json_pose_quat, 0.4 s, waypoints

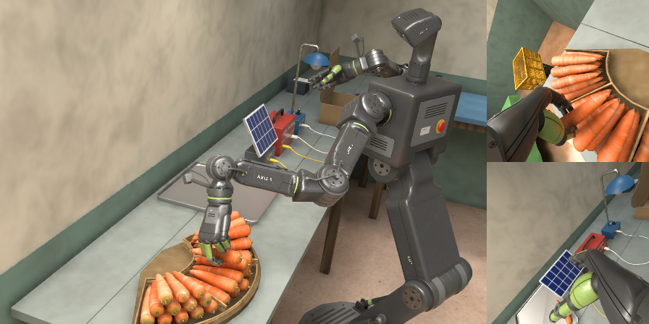R 415 10 388, 30 82 -49, 86 -45 -24, 96, tips 15 -12 123, 21 106 124, 4 106 125, -13 107 122, -28 104 102. L 3 762 136, -12 -40 -91, 38 -87 33, 25, tips 15 -27 124, 24 -65 125, 6 -67 125, -11 -43 56, -22 -42 51. Base. Camera -881 1528 915, 67 -62 -41, -64 -76 9
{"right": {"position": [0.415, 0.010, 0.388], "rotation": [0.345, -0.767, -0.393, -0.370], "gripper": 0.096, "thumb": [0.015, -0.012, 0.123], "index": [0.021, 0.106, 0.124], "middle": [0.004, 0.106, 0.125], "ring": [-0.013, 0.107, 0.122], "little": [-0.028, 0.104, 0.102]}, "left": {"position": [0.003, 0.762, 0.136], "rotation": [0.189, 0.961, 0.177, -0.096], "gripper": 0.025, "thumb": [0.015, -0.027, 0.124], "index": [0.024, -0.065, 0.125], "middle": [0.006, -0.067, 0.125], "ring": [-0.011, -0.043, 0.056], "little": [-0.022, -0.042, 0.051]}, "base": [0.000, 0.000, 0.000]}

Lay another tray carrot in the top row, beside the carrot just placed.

{"right": {"position": [0.415, 0.010, 0.389], "rotation": [0.345, -0.768, -0.394, -0.370]}, "left": {"position": [0.004, 0.762, 0.126], "rotation": [0.185, 0.961, 0.178, -0.099], "gripper": 0.010, "thumb": [0.016, -0.041, 0.120], "index": [0.023, -0.058, 0.124], "middle": [0.006, -0.061, 0.123], "ring": [-0.010, -0.043, 0.056], "little": [-0.021, -0.041, 0.051]}}
